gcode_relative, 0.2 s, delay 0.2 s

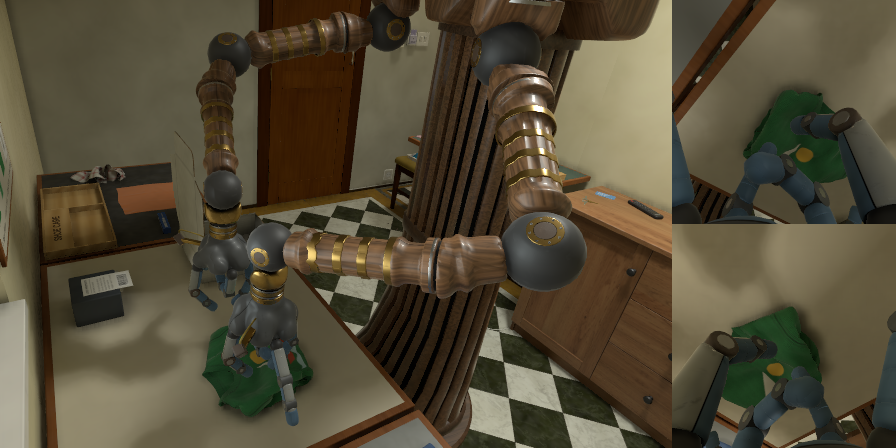R 618 110 891, 2 5 -100, -99 -13 -3, 32, tips 0 -25 177, 146 0 157, 0 27 179, 26 0 113. L 587 328 891, 4 -5 -100, 99 14 4, 32, tips 0 24 177, 146 0 157, 0 -27 179, 26 0 113. Base. Camera 759 968 1568, -38 -80 -47, -92 38 9

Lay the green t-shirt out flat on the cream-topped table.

T1 G91 G1 X8.4 Y0.5 Z-1.8 A0.2 B0.5 C0.1 S32.1
T2 G91 G1 X7.9 Y2.4 Z-2.1 A0.5 B0.5 C0.0 S31.7
